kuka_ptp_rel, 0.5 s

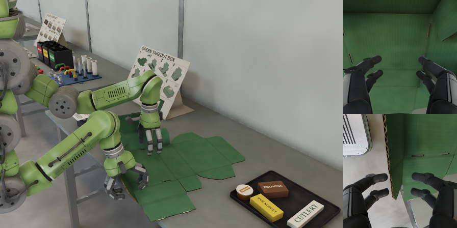R joints -13 -13 -2 132 124 129 143, 381 -171 834, 26 -12 -96, 97 3 26, 45, tips 18 -31 130, 18 31 131, -18 31 131, -18 -31 131. L joints -21 9 36 65 124 143 54, 518 34 864, -1 0 -100, 1 100 0, 80, tips 18 48 147, 18 -48 146, -18 -48 147, -18 48 147. Torso joints 722. Base. Camera 151 -1023 1522, 36 83 -42, 92 -39 1

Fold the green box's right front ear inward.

R: PTP_REL {A1 0.12, A2 0.27, A3 -0.01, A4 -0.31, A5 0.02, A6 0.05, A7 -0.14}
R: GRIP(45.4)
L: PTP_REL {A1 0.10, A2 3.04, A3 -10.01, A4 -0.61, A5 9.34, A6 -13.50, A7 9.21}
L: GRIP(80.0)
